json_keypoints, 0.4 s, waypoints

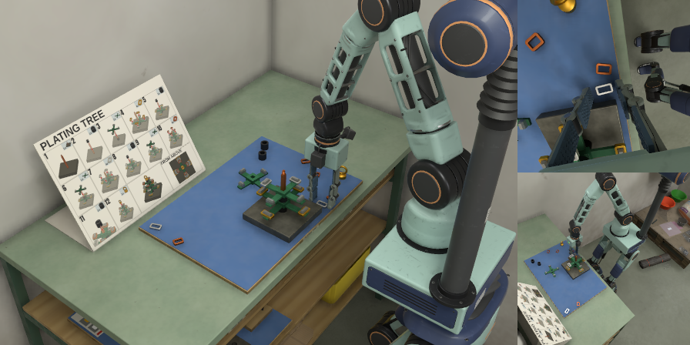R 367 -101 42, 0 0 -100, -100 -5 0, 42. Base. Camera -315 1052 1156, 48 -62 -61, -79 -61 0
{"arm": {"points": [366.9, -101.3, 161.8, 398.3, -99.2, 41.9, 336.2, -102.4, 41.6]}, "base": [0.0, 0.0, 0.000]}

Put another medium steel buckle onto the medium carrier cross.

{"arm": {"points": [366.8, -101.2, 154.2, 398.4, -99.0, 34.4, 336.4, -102.2, 34.1]}, "base": [0.0, -0.1, 0.000]}
